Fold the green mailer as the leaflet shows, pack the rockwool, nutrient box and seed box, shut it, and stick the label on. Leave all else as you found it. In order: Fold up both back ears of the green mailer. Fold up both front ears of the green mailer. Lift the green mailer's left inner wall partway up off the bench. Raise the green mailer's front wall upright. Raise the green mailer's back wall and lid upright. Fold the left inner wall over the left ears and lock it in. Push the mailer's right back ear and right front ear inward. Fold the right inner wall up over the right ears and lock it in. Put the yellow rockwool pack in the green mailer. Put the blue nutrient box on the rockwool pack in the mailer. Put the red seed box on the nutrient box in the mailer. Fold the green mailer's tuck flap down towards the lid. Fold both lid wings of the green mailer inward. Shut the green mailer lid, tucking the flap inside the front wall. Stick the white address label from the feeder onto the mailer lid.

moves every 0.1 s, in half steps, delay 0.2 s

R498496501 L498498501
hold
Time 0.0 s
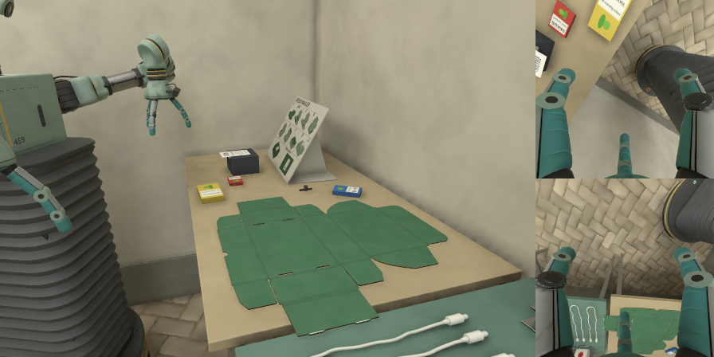C521 R406555348500600500514500599142t500418647i571541647m429541647e338514343 L410554529500600500486500401142t500582647i571459647m429459647e392512595

hold
hold
hold
hold
R497498502
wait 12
B502498501
B506493505
B512485511
B518477517
B525469522
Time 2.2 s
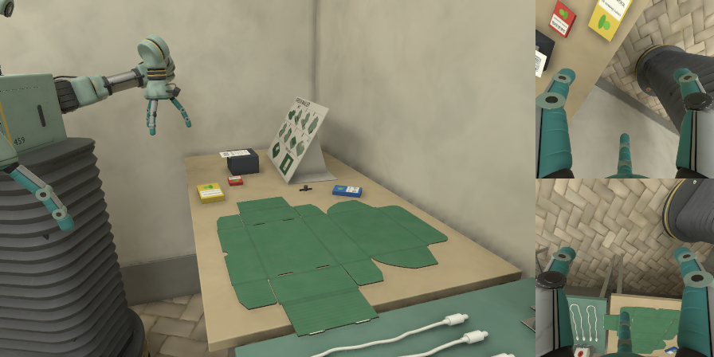C521 R409554348500600500512500599142t500418647i571541647m429541647e342514340 L410554528500600500488500401142t500582647i571459647m429459647e392512593

B530463527
B535457531
B539453535
B543449538
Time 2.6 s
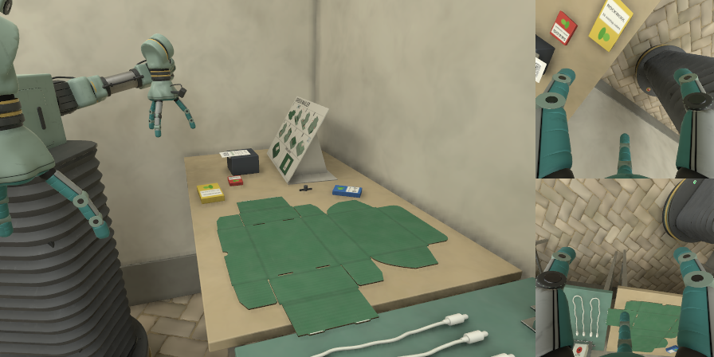C521 R429555339500600500505500600142t500418647i571541647m429541647e362514328 L417554519500600500495500400142t500582647i571459647m429459647e394512583

B546446540
B547444542
B548443542
B548443542
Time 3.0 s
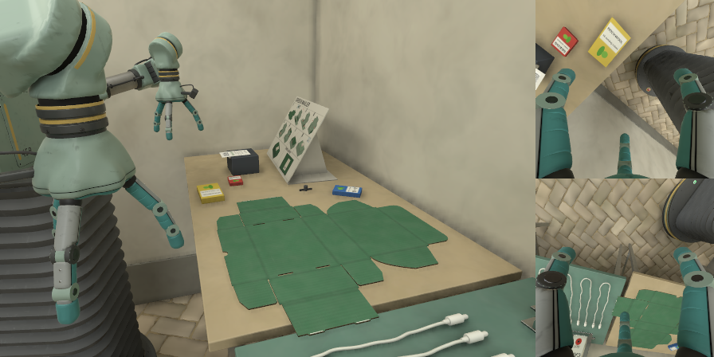C521 R460555330500600500494500600142t500418647i571541647m429541647e394514311 L428554508500600500506500400142t500582647i571459647m429459647e397512569

B547444541
B544447540
B541451537
B537455533
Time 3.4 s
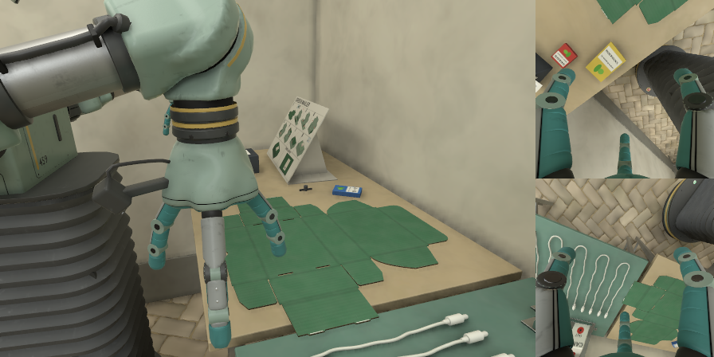C521 R493555324500600500482500598142t500418647i571541647m429541647e430514298 L441554497500600500518500402142t500582647i571459647m429459647e403512554

B533460529
B528466525
B522473520
B516480515
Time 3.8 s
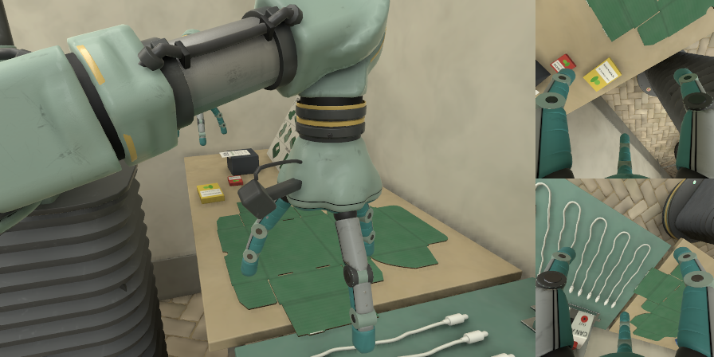C521 R518555322500600500474500597142t500418647i571541647m429541647e457514291 L450554490500600500526500403142t500582647i571459647m429459647e408512544

B510488509
hold
hold
hold
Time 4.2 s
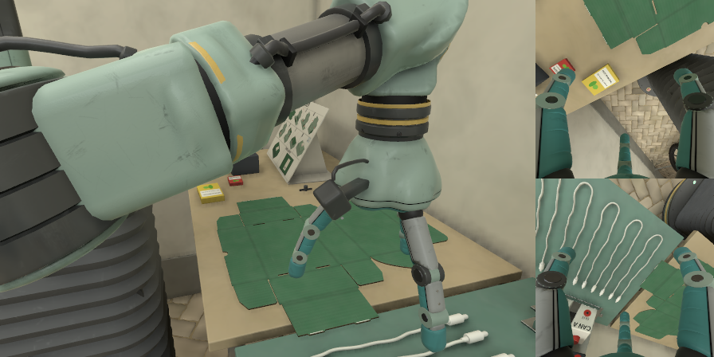C521 R527555322500600500471500596142t500418647i571541647m429541647e466514289 L454554488500600500529500404142t500582647i571459647m429459647e409512541

hold
R502500499
hold
hold
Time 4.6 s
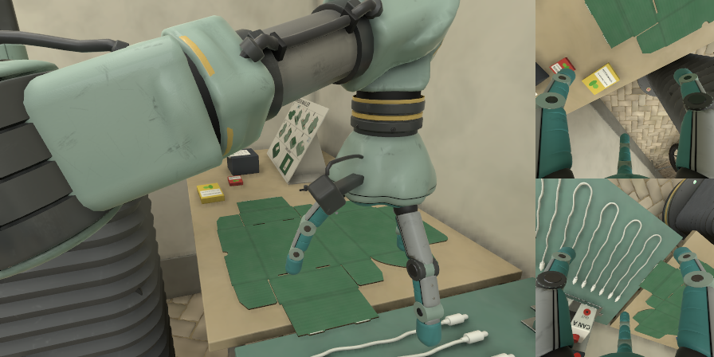C521 R526555323500600500471500596142t500418647i571541647m429541647e466514289 L453554489500600500529500404142t500582647i571459647m429459647e410512541

L496498501
hold
hold
hold
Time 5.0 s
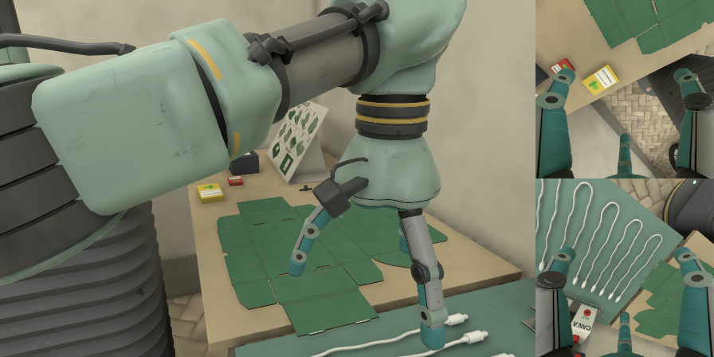C521 R526555323500600500471500596142t500418647i571541647m429541647e466514289 L454554488500600500529500404142t500582647i571459647m429459647e410512541

hold
R499504516t500506500i495497500m505497500 L509504498501484502500t500494500i495503500m505503500
R502510532503500500500t500512500i490494500m510494500 L519510498501468502500t500488500i489506500m511506500
R504516545504500502500t500511500i490494500m510494500 L530516497502450503500t500488500i490506500m510506500
R506520551506500501500t500509499i491495499m509495499 L538520496502442503500t500491500i491505500m509505500
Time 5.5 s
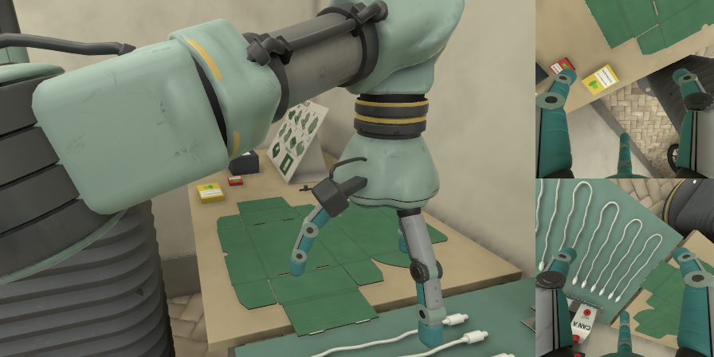C521 R526556325500600500471500596135t500424647i565538647m435538647e467514290 L455555488499600500536501407136t500576647i566462647m434462647e411513540

R507522555506500501500t500506500i491495500m509495500 L544524494502432506500t500494500i491506500m509506500
R507524561506500501500t500505500i490495500m510495500 L546526494502426506500t500495500i490506500m510506500
R506528566507502502500t500506500i490494500m510494500 L549528495504420505500t500495500i490505500m510505500
R508530572507502502500t500507500i490494500m510494500 L552528495504418505500t500493500i490505500m510505500
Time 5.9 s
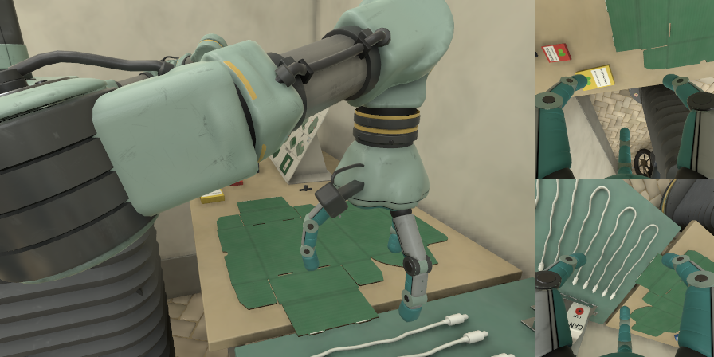C521 R528560333499600503471496596111t500434647i554531647m446531647e471516293 L462559487496600501567503426110t500565647i554469647m446469647e418516537

R509532577507502502500t500508500i490494500m510494500 L554528494504418505500t500493500i490506500m510506500
R511532580508500501500t500508500i490494499m510494499 L554526494502418506500t500492500i490506500m510506500
R510534581508500501500t500508500i490494495m510494495 L552528495504418505500t500492500i490506496m510506496
R510534581508500501500t500508500i490494491m510494491 L552528495502418506500t500491499i490506491m510506491e544540471
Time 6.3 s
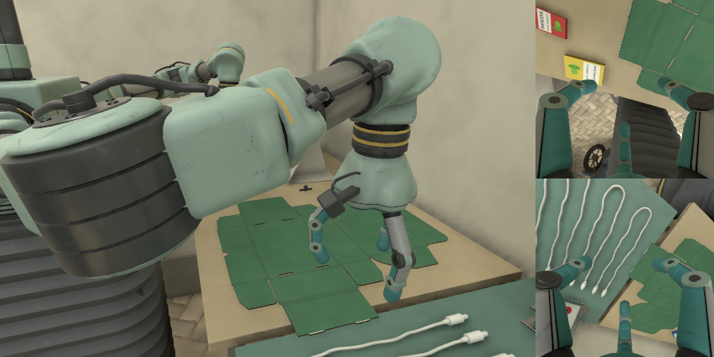C521 R530566346498600507472492596086t500444647i542524647m458524647e476520299 L471564486492600500594507465087t500557647i542476647m458476647e425520533

R510534581508500501500t500509500i489493487m511494487 L551528494502418506500t500491499i489506487m511506487
R510532581508502501500t500511495i496498494m504498494 L552528495501418507500t500490497i494504492m506504492
R510534581510502503500t500512492i496498495m504498495 L551530494499418506500t500488492i497502494m503502494
R510534581t500512489 L552528495499418506500t500488489i498501497m502501497
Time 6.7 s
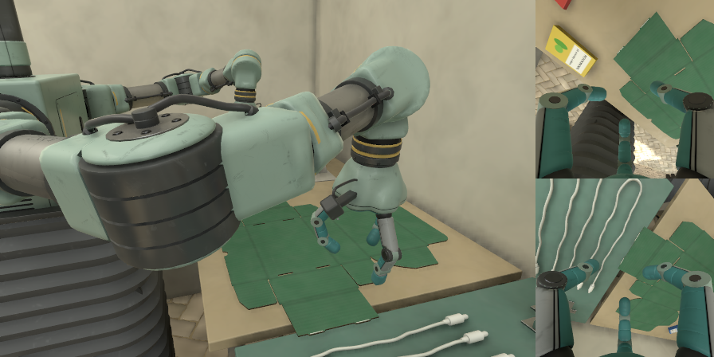C521 R532572360497599512472488595059t500455646i529516635m471517635e481523306 L481569485489599496598512513059t500546646i529483635m471483635e432526529

R510534581508500501500t500510493i497498498m503498498 L552528495498418504500t500490491i499500499m501500499
R510534581508500501500t500509499i491495495m509495495 L550528496498418504500t500492499i493504497m507504497
R510534581508500501500t500499500i500500499m500500499 L550528496497418502500t500503504i499500500m501500500e522538476
R510534581508502501500t500500496 L549528495494418502500t500501500e520538477
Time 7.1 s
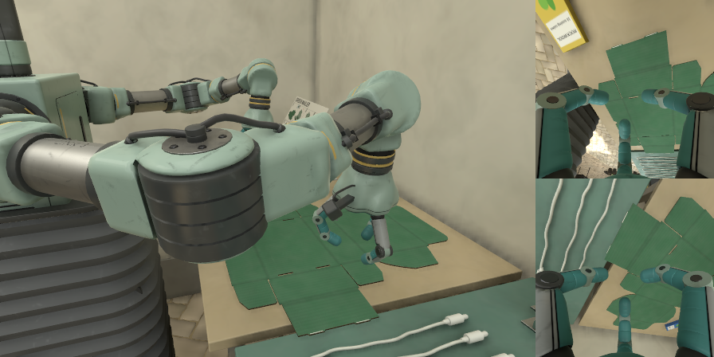C521 R534578374495598517473483595044t500469636i526515632m474515632e486528315 L490574484489599490581515557046t500532636i527484633m473485633e437533524

R510536578507500502500t500499496 L551528494494418502500t500499496i501500500m500500499e519540475
R514540573507502502500i502501501m498501501 L551526494494418502500t500497494i502499500m498499500
R517544561506500501500t500500499 L551526494495418504500e519532472
R518552546506500501500 L551530494494418502500e519534472
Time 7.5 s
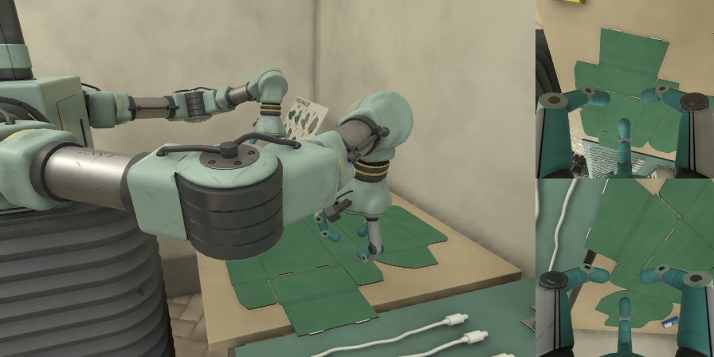C521 R537585387494598521474478594047t500469633i527516632m473516632e490534325 L499579483494598482545519587044t500531634i526485632m475485632e440539520

R519552531 L552534495494418502500
R519552521 L555542495494420502500
R518548514 L556558500494430502500e520538464
R516544508 L554572501497444502500
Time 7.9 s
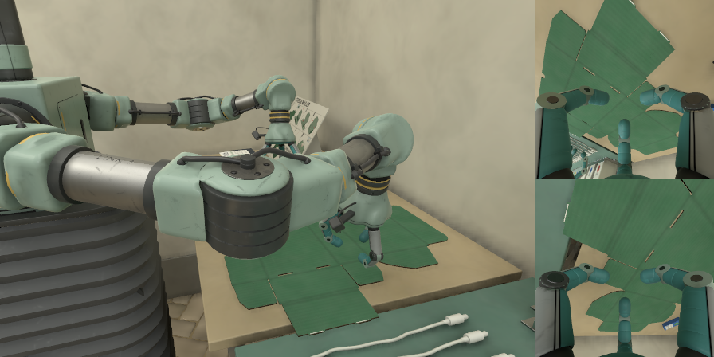C521 R540594394493597523474476593047t500469633i527516633m473516633e492539332 L508585482501597477500523597046t500531633i527484632m473484632e442545516

R514538505 L546576504498464501500
R510532503 L536572505
R510526503 L525560506
R508520501 L518548506
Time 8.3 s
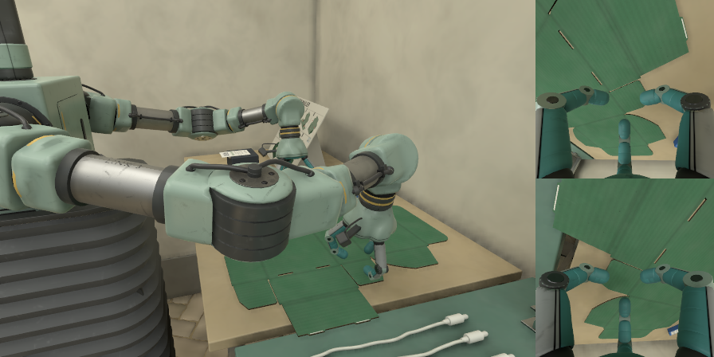C521 R543601395493597523474476593047t500469633i527516633m473516633e492543336 L517597482506597477474524594047t500531633i527484632m473484632e445551510

R504512502 L510528503
L504512502
hold
hold
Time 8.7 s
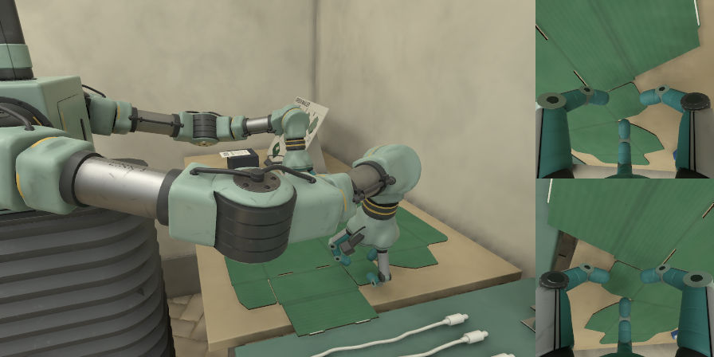C521 R545604395493597523474476593047t500469633i527516633m473516633e493544338 L520604483506597477474524593047t500531633i527484632m473484632e446553507

hold
hold
L496496501
R494494499 L494494499
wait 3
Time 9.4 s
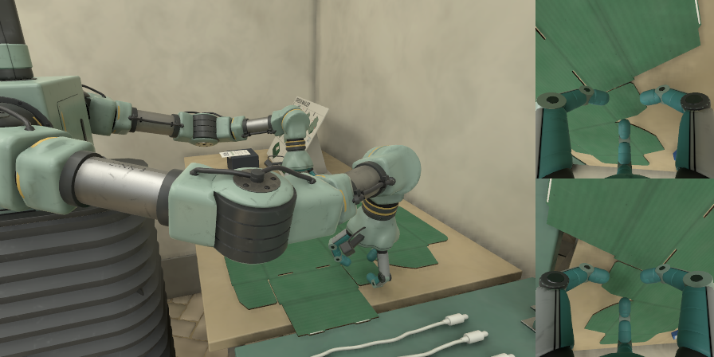C521 R544604395493597523474476594047t500469633i527516633m473516633e492544337 L520604483506597477474524594047t500531633i527484632m473484632e446553507

hold
R496514501 L494514499
R494530499 L493530498
R493538498 L492538496
R493530498 L494530495
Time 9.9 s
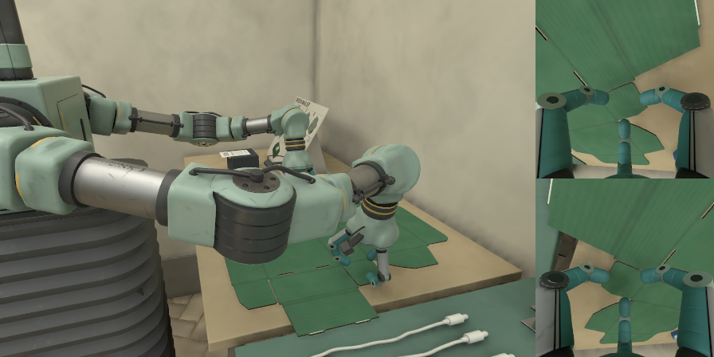C521 R544605395493597523474476593047t500469633i527516633m473516633e492545338 L520605483506597477474524594047t500531633i527484632m473484632e446555507

R496516498
L496506498
hold
L497500500
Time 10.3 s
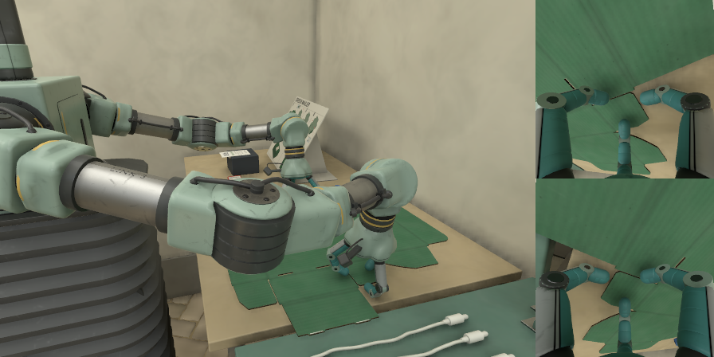C521 R544610395494597523474476593047t500469632i527516633m473516633e492547338 L519610482506597477474524594046t500531632i527484632m473484632e445557506

Rt500499501 Lt500501501
R496500501
R495500504 L499498496
R495498509 L500498490
R493498513 L502498486t500501501
R492498516t500499502 L501498484t500501501
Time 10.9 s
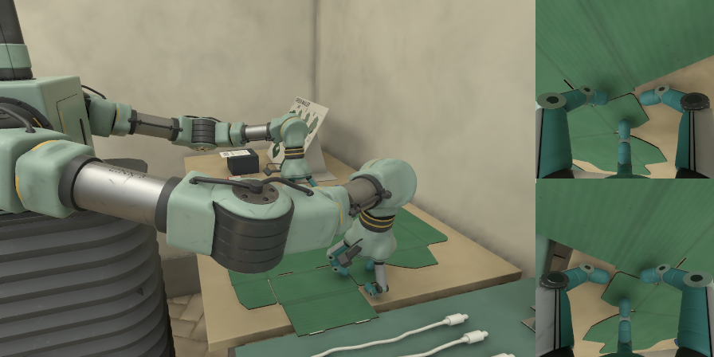C521 R544610395494597523474476594047t500469632i527516633m473516633e492547338 L519610482506597477474524594046t500531632i527484632m473484632e446557506

R493498513 L500498487
R493498511 L500496490499498498500t500501501
R493494508503500500500 L499492493496498498500
R495488506506500501500 L499486493493500498500
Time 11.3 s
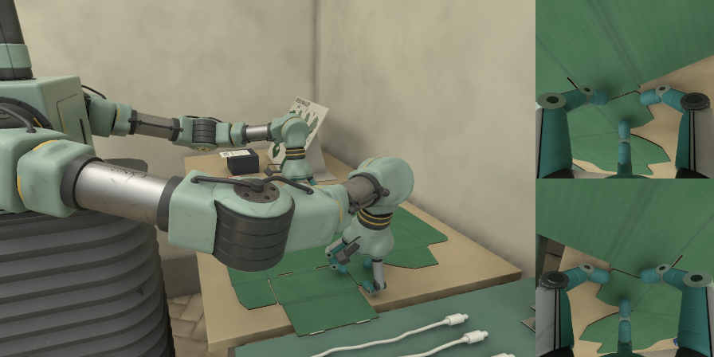C521 R543610397494597523474476594047t500468633i527516633m473516633e492547339 L520610480506597477474524594047t500532633i527484632m473484632e446557505

R495482506511500504500 L498480494490500497500
R496476505516500505500t500503499 L499474496486500495500t500497499
R495470504522500506500 L498470497479500493500t500496498
R495466504526500508500t500506498 L496468495474500492500t500495498
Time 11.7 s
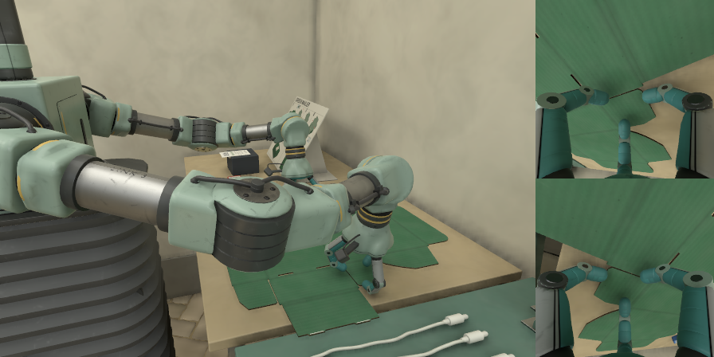C521 R543608398493596526474473593049t500465635i527516633m473516633e492547338 L520608480507596474474527593049t500535634i527484632m473484632e446557506

R492462506529498508500t500506498 L497464492468500492500t500494498
R493458511533498510500t500506498 L498458491467500490500t500493498
R491456515536500510500t500507497 L500456487464502490500
R491456517537500512500t500507497 L501456482463502488500t500492498
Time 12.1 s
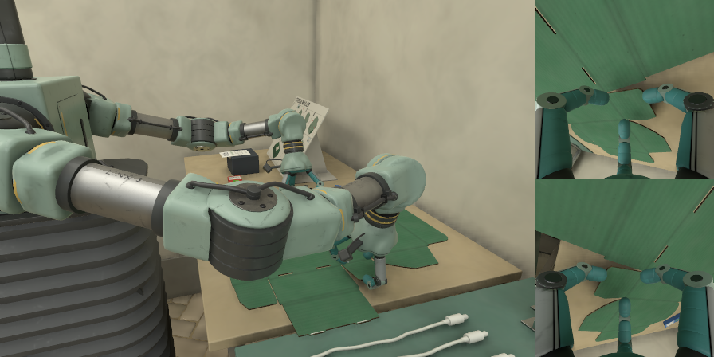C521 R543603398489592539476460588049t500465634i527516633m473516633e491548334 L520603479511591461475541588049t500535634i527484632m473484632e443558509

R488458524536500510500t500507499 L503458475464502490500t500493499
R488460530532498508500 L505462471467500490500
R485466537522500506500 L507466464478500494500t500497502
R483470541 L508470458t500500503
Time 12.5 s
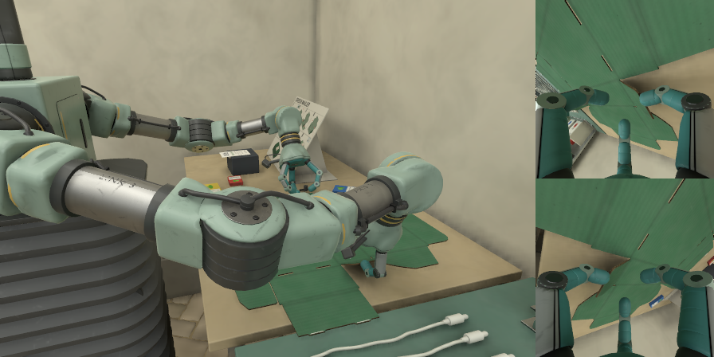C521 R542596400485581556478442579045t500472631i527516633m473516633e490549332 L521595477516581444478558578045t500528631i527484632m473484632e441559511

R483474546t500498503 L510472454494500499500t500503503
R482478549t500496504 L510478451t500504503
R481484550t500495504 L511484449t500505503
R482492552t500495503 L511490449t500505503
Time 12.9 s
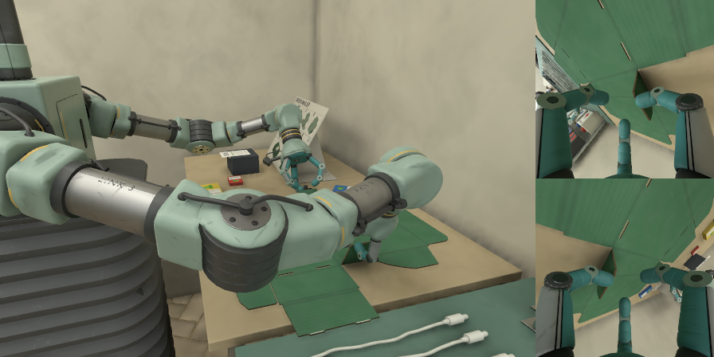C521 R541590407483577562479436574043t500474631i527516633m473516633e491549333 L523590471517577439479564574043t500526631i527484632m473484632e443559508

R482500552t500494503 L511498449500500500500t500506503
R482506552497500500500t500494503 L512504450503500500500
R482508552494498499500t500496501 L512508450506500501500t500503501
R483512546490500497500 L510512451510500503500t500502500
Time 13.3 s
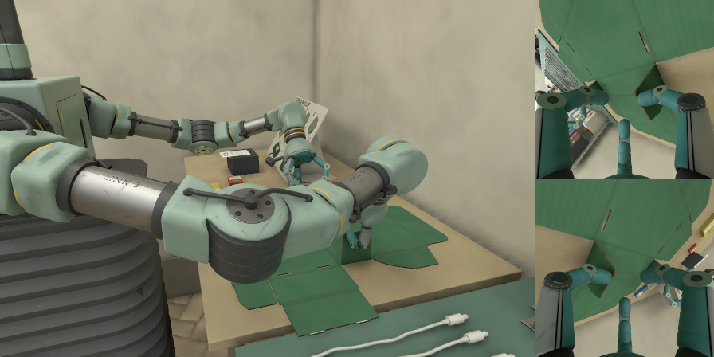C521 R538589415483577562480436574047t500469634i527516633m473516633e491550338 L525589462517577438479564574046t500531634i527484632m473484632e446559504

R487514535489500496500 L507514464511500501500
R490516520489500496500 L503516478511500501500t500501500
R493524513 L500524487508500501500
R495534509t500501500 L500536490
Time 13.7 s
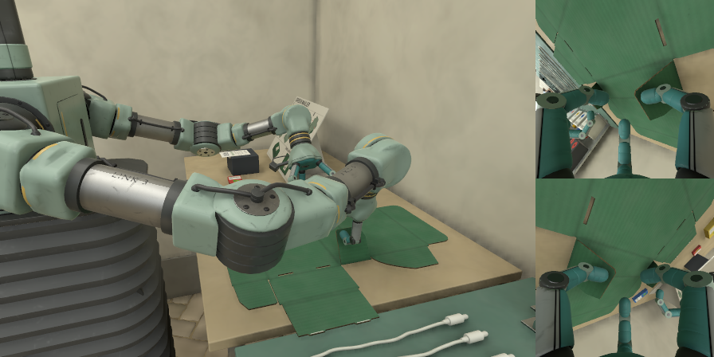C521 R536592422484580557479440577048t500467635i527516633m473516633e492550343 L527592455516580443478560577048t500533634i527484632m473484632e449559499

R493542508 L499544493t500500501
R495544506 L498544494t500499500
R495540506 L498538494
R496532505t500500501 L498532494t500499500
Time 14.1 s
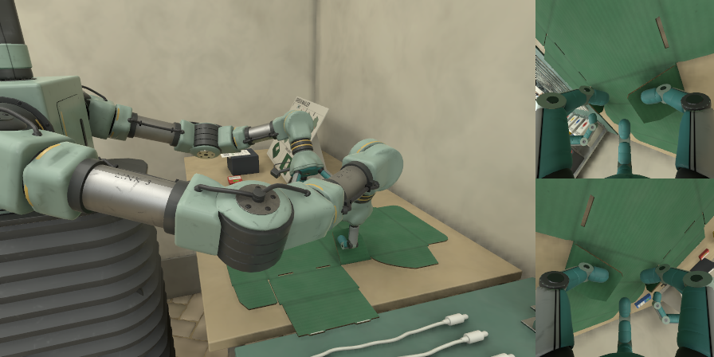C521 R536598424484582555478442579047t500468634i527516633m473516633e492553344 L528598454516582445478557579048t500533634i527484632m473484632e449561497

R495524504 L499524496t500500501
R495518504 L498518497t500500501
L498510497
Rt500499500
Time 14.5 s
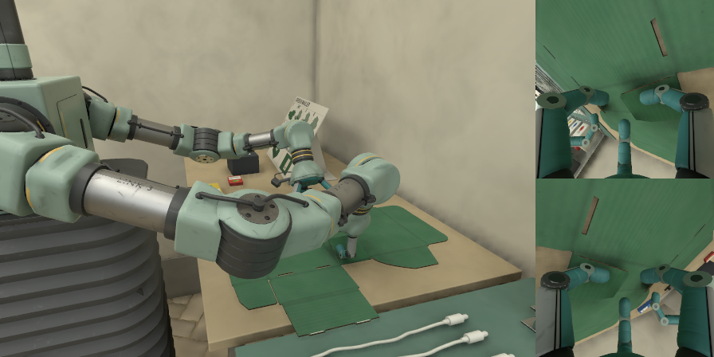C521 R535604425484582555478442579047t500469634i527516633m473516633e491555346 L528603453516582445478557579046t500531634i527484632m473484632e449563496

hold
hold
R498478497498500501500t500498501 L497478502500500500500t500502501
R500450490497500500500 L495448509501500502500
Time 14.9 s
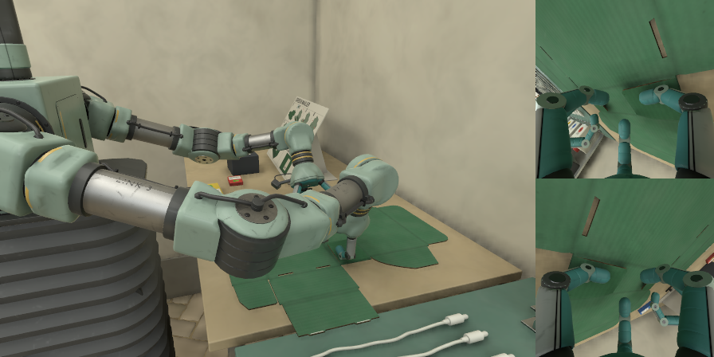C521 R535604425485582555478443579046t500469634i527516633m473516633e491555346 L528604453516582446478557580046t500530634i527484632m473484632e449563495

R504416479493500498500 L492416522507500502500
R503400465489500496500 L482398532511500504500
R489402443482500494500t500500499 L458402543516500505500t500500498
R467420422478500494500t500501498 L431420551521500507500t500499498e478460560
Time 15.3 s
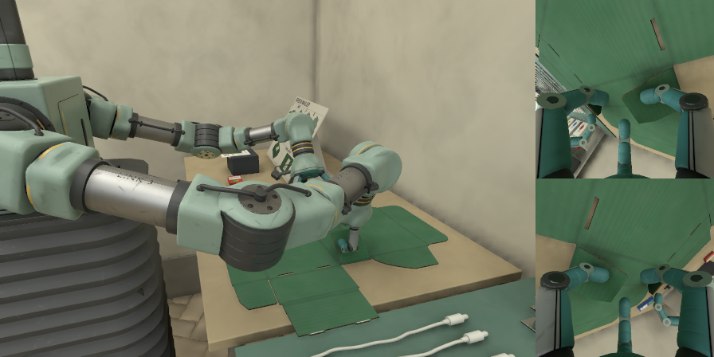C521 R536594422486584552477446581048t500468635i527516633m473516633e493548343 L527594455515584448477554581047t500532635i527484632m473484632e450557499

R438452407478500494500 L398452549522500506500t500499498e455492576
R413480401482500496500 L374482540519500505500
R397500400484500495500 L359502531516500505500
R390508401485500497500 L354510527515500506500
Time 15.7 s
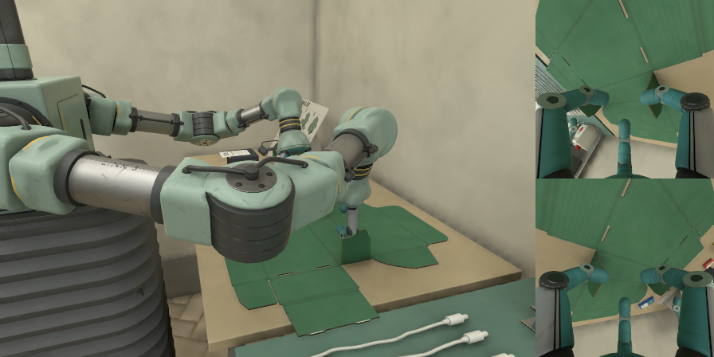C521 R529584408489590541476457587047t500469633i527516633m473516633e491541329 L513584464512590459476543587047t500531633i527484632m473484632e443554512

R392518407485500497500 L357520525515500506500
R394534413483500498500 L365534522515500506500
R406550431485498497500 L383552512515502506500
R421562447486498498500 L402564505512502506500
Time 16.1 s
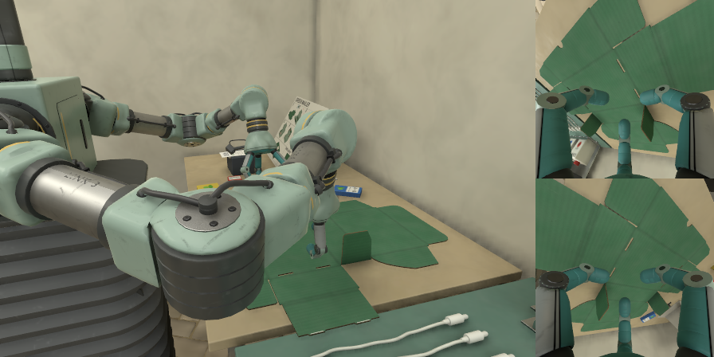C521 R511587391492594533475466591047t500469633i527516633m473516633e483542310 L489587469511594468474534591047t500531633i527484632m473484632e429558524

R439566464489498499500 L426566499509502505500
R451562472490500500500 L445562497508500504500
R461552482492500499500 L459552496507500502500
R470538488 L469540496507500502500
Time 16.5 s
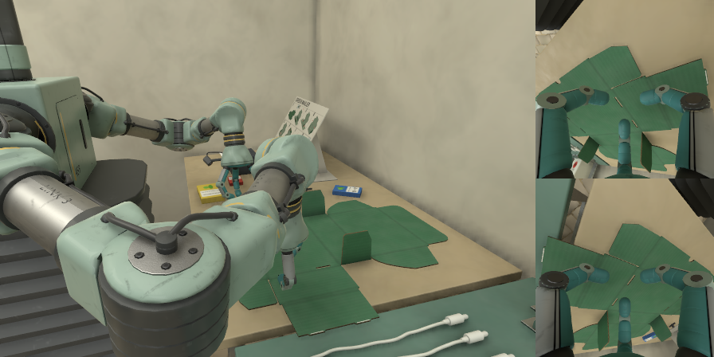C521 R499598383493596526474473593047t500469633i527516633m473516633e477546303 L475598469508596474474527593047t500531633i527484632m473484632e420564528

R481524492 L479524499
R489510496
hold
L497498500
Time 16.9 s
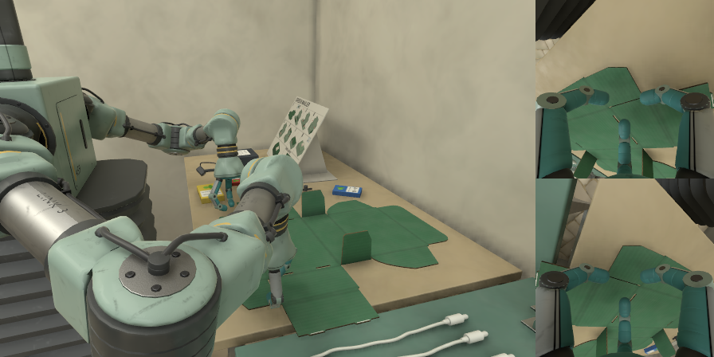C521 R496604381493597524474475593047t500469633i527516633m473516633e476548301 L471604469507597477474524593047t500531633i527484632m473484632e418567529

hold
R498500501499500498500 L497500500
R497512502 L500514503
R495526506 L499526506
R495532506 L501532504
R496528508 L500526500
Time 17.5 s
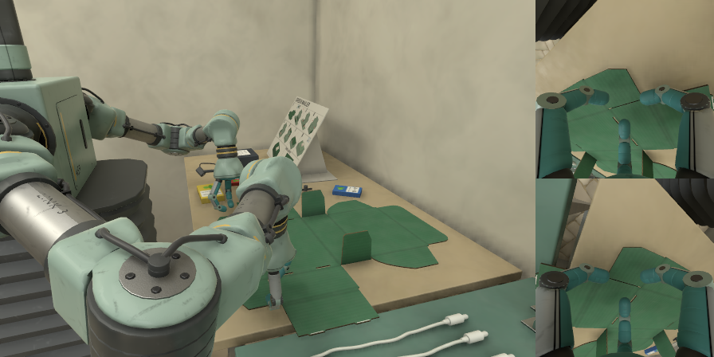C521 R495605382494597523474476593047t500469633i527516633m473516633e476549302 L471605469506597477474524593047t500531633i527484632m473484632e417568529

R498518507 L499518496
R496508508 L499508493
R495502509 L501502489
R494500512 L502500486
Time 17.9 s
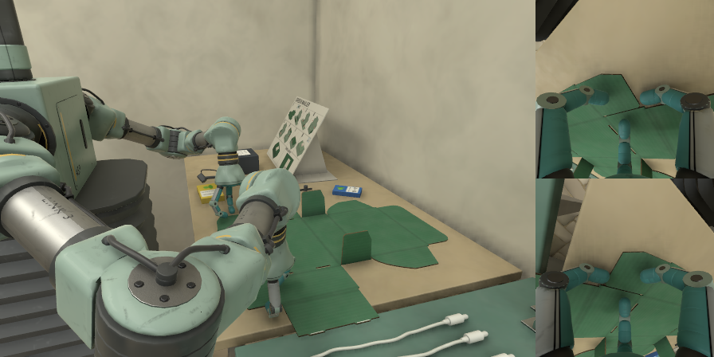C521 R495610383494597523474476593047t500469633i527516633m473516633e476551303 L471610469506597477474524593047t500531633i527484632m473484632e416570528

R494500512 L502498486
R496498511 L501498489
R495492509503500500500 L499492493497502500500
R496488508507500502500 L501488494493502498500
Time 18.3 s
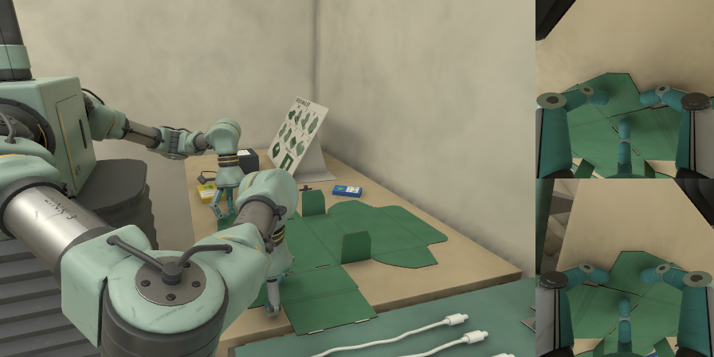C521 R495610384494597523474476594048t500468632i527516633m473516633e477552304 L472610467506597477474524594047t500532633i527484632m473484632e418570527

R496480505511500504500t500503500 L499480496489500496500
R496476505515500503500t500505499 L499476496485500494500t500496499
R495470504521500504500 L498470497479500493500t500494498
R495468504526500508500t500507498 L498468497474500492500
